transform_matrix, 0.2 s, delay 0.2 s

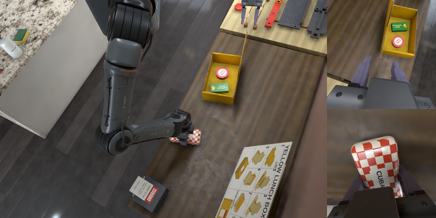R 121 -283 822, 0 0 -100, -19 -98 0, 71. L 454 214 1043, -13 -58 -80, -97 25 -2, 47. Base. Camera 230 -734 2015, -17 45 -88, 98 3 -17
right matrix: 0.981 -0.192 -0.004 0.121 -0.192 -0.981 -0.003 -0.283 -0.003 0.003 -1.000 0.822; gripper: 0.071
left matrix: -0.209 -0.969 -0.133 0.454 -0.773 0.247 -0.585 0.214 0.599 -0.019 -0.800 1.043; gripper: 0.047
base: 0.000 0.000 0.000

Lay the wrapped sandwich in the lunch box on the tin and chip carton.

right matrix: 0.995 0.095 0.009 0.136 0.096 -0.995 -0.021 -0.269 0.007 0.021 -1.000 0.904; gripper: 0.067
left matrix: -0.209 -0.969 -0.133 0.454 -0.772 0.247 -0.585 0.214 0.600 -0.019 -0.800 1.043
